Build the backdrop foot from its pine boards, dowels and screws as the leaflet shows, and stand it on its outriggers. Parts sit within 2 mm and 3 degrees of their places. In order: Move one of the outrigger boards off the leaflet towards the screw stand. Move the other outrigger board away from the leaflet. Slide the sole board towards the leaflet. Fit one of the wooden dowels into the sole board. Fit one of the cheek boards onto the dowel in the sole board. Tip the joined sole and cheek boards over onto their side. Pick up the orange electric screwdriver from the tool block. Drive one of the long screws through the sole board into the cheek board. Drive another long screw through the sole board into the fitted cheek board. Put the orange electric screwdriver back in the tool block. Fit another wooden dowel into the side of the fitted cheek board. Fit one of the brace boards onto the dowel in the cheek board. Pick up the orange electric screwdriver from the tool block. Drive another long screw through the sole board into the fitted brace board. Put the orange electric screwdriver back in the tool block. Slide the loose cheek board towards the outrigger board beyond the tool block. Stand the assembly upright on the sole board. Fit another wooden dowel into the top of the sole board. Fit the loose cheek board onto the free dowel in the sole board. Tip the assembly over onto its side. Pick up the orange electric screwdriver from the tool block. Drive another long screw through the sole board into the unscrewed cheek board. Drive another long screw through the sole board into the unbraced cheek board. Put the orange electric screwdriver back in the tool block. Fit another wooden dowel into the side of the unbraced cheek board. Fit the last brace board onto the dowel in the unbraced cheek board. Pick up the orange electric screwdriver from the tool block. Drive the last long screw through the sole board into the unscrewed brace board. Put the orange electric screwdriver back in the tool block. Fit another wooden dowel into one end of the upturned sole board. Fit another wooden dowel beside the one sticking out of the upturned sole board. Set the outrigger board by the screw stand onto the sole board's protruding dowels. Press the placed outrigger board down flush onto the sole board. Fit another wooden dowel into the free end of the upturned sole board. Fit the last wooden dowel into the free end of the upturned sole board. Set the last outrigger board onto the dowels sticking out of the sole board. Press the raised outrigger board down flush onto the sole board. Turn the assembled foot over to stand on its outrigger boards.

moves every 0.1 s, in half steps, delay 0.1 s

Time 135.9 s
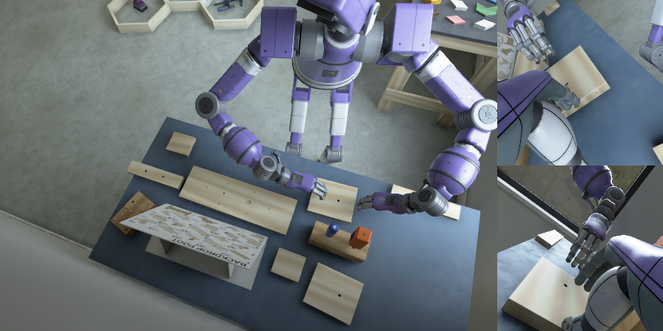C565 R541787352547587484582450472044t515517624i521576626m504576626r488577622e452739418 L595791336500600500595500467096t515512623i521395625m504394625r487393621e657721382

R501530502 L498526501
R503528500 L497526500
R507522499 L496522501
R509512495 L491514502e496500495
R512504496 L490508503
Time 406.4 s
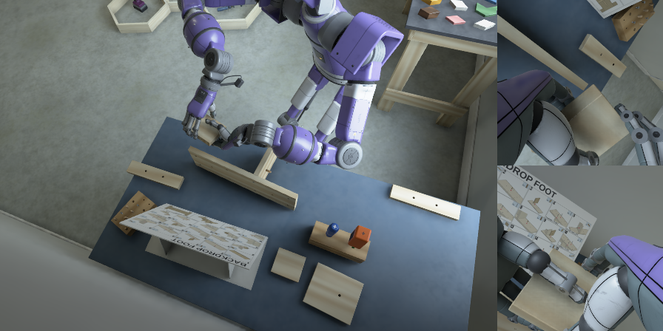C565 R446732394486598485443479421084t516497624i521596625m504596625r487596622e440684492 L448735394420497560522405524044t515483624i521424625m504424625r488423621e559745371

Rt498520501r501497500 L489500509
hold
hold
hold
L500500500t500494500i500506500m500505500r500505500
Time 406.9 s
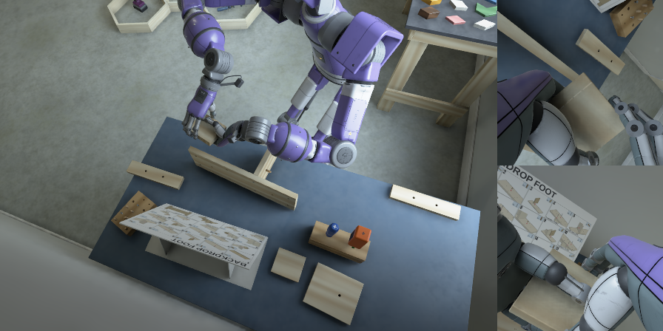C565 R446732394486598485443479421084t515497624i521596625m504596625r488596622e440684492 L446735396420497560522405524044t515483624i521424625m504424625r488423621e557746371

Lt500489500i500512500m500511500r500511500
Lt500488500i500512500m500512500r500512500
Rt500521502r500496501 Lt500489500i500511500m500512500r500512500
Lt500497500m500505500r500505500
Lt500500499i500501500m500499500r500506500
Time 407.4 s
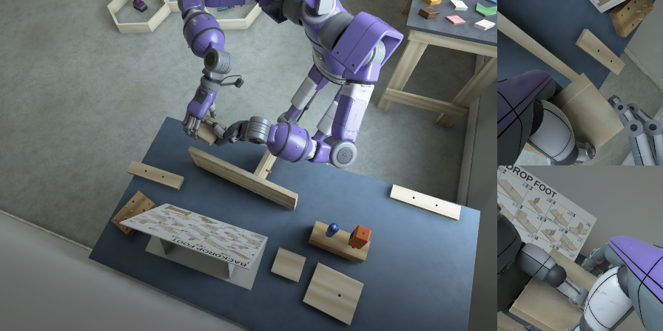C565 R446733394486598485443479421084t515497625i521595625m504596625r488596622e440684492 L446735396420497560522405524018t515471625i521438626m504438625r487437622e557746371

Lt501486495i500507497m500502498r500504500
Rt501521501r500497500 Lt504467486i499518492m500508496
Lt506453473i499527486m501514493
Lt507453471i499529485
Lt507453471i499531484m501513494r501508497
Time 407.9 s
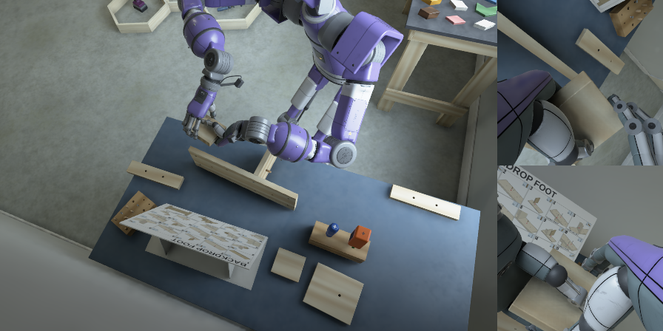C565 R446733394486598485443479421084t516497625i521596625m504596625r488596622e440685492 L446735396420497560522405524012t516468623i520440625m504441624r487442622e557746371

hold
Lt506456474i499529485
Lt505460479i499525489m500511496r501506498
Lt503464483i499521491m500509497r500505498
Rt499510501i500494501m500497500r500498500 Lt502470487i499518493m500507497r500504498
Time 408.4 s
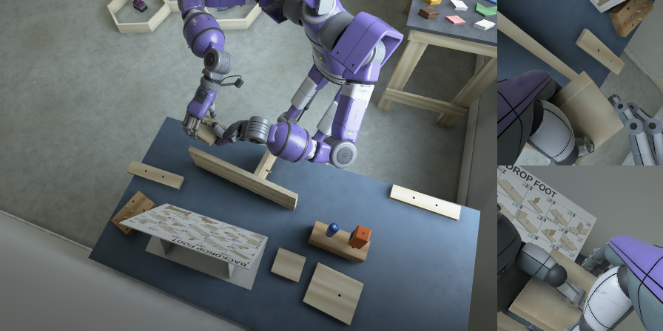C565 R446733394486598485442479421084t516497625i521596625m504596625r487596622e440685492 L446735396420497560522405524013t516468623i521440625m504441624r488443622e557746371

Rt501500500i500499500m500499500r500499500 Lt501474490i499516494m500505498r500504499
Rt500499500i500501500m500501500r500501500 Lt501477492i498513495m500504498r501503499
Rt500499500i500502500m500502500r500502500 Lt501479493
Rt500499500i500502500m500503500r500503500 Lt501480493m500503498
Rt500498500i500502500m500503500r500503500 Lt501479492m500504498r500503499
